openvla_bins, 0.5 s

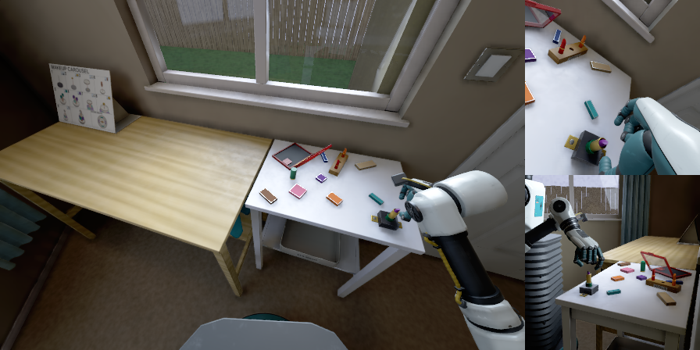R 416 95 556, 1 69 73, 43 -66 62, 33, tips 16 14 111, 15 81 114, 6 43 74, -10 40 66, -22 39 60. Base. Camera 564, -1 -69 -73

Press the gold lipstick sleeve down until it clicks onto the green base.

129 132 132 128 128 128 21 129 138 128 130 114 127 128 128 128 128 128 128 128 128 128 128 128 128
